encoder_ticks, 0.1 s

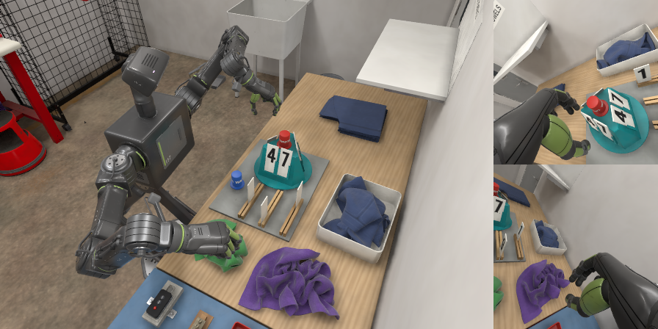R joints 85 63 -36 80 99 -90 -21, 506 -377 321, 20 16 -97, 74 62 26, 21, tips 15 29 124, 23 65 125, 6 65 125, -10 40 66, -22 40 59. L joints 147 51 -106 124 95 -97 85, 384 220 295, 2 5 -100, -94 -35 -3, 57, tips 15 -11 124, 24 -83 126, 6 -83 126, -10 -41 66, -21 -39 59. Torso joints 370. Base. Camera 749 -730 1020, -31 64 -70, 92 40 -4
3014,2762,1640,2953,3169,1023,1814,21,15,29,124,23,65,125,6,65,125,-10,40,66,-22,40,59,3718,2634,840,3456,3132,950,3015,57,15,-11,124,24,-83,126,6,-83,126,-10,-41,66,-21,-39,59,370,0,0,2048

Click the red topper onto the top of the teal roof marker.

done
